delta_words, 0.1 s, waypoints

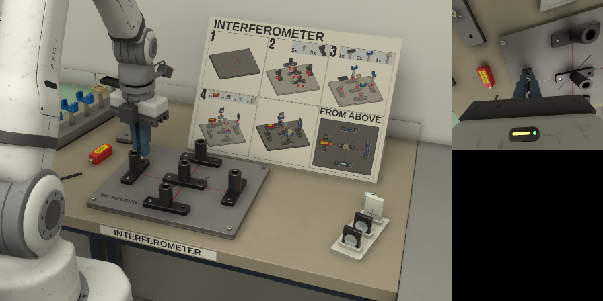R -167 615 1071, 0 100 0, 88 0 -47, 8. Base. Camera 670, 1 50 87, 100 -1 0

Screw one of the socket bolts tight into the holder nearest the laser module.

R right 1 down 3 away 1 cw 1 close 8 B500500500
